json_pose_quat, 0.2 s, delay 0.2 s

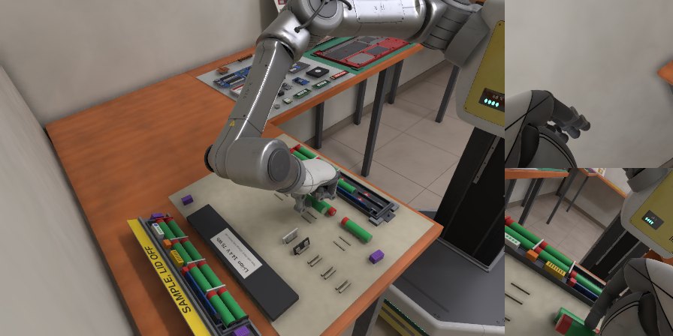R 596 -161 40, -11 0 -99, -99 6 11, 4, tips 17 36 122, 19 63 124, 7 48 69, -11 46 61. L 625 300 306, 0 0 -100, -100 0 0, 104, tips 9 10 133, 25 -112 135, 6 -113 135, -11 -113 131. Base. Camera 930 140 530, -41 -64 -65, -79 61 -10
{"right": {"position": [0.596, -0.161, 0.040], "rotation": [0.041, 0.684, -0.727, -0.039], "gripper": 0.004, "thumb": [0.017, 0.036, 0.122], "index": [0.019, 0.063, 0.124], "middle": [0.007, 0.048, 0.069], "ring": [-0.011, 0.046, 0.061]}, "left": {"position": [0.625, 0.300, 0.306], "rotation": [0.001, 0.707, -0.707, -0.001], "gripper": 0.104, "thumb": [0.009, 0.010, 0.133], "index": [0.025, -0.112, 0.135], "middle": [0.006, -0.113, 0.135], "ring": [-0.011, -0.113, 0.131]}, "base": [0.000, 0.000, 0.000]}

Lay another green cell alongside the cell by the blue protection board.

{"right": {"position": [0.518, -0.168, 0.061], "rotation": [-0.036, 0.683, -0.729, 0.028], "gripper": 0.000, "thumb": [0.018, 0.045, 0.119], "index": [0.020, 0.056, 0.120], "middle": [0.007, 0.048, 0.068], "ring": [-0.011, 0.045, 0.061]}, "left": {"position": [0.624, 0.299, 0.307]}}
